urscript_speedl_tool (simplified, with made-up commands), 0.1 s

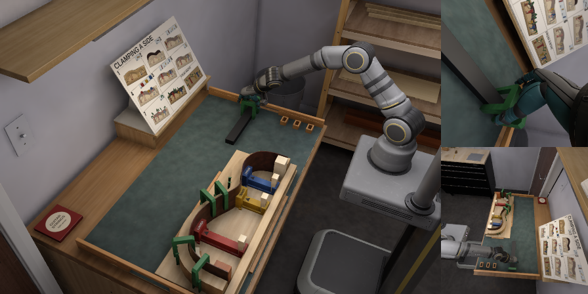R 122 1021 1317, 11 97 23, -90 0 44, 53, tips 13 -6 104, 13 84 105, 5 36 63. Base. Camera 1105, 0 69 72, 100 -1 0

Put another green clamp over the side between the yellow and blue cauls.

speedl(in_tool([0.000, 0.000, 0.000, 0.00, 0.00, 0.00]), a=5)
rq_move(88)
set_thumb([0.000, 0.000, 0.000])
set_index([0.000, 0.000, 0.000])
set_middle([0.000, 0.000, 0.000])
set_base([0.000, 0.000, 0.00])
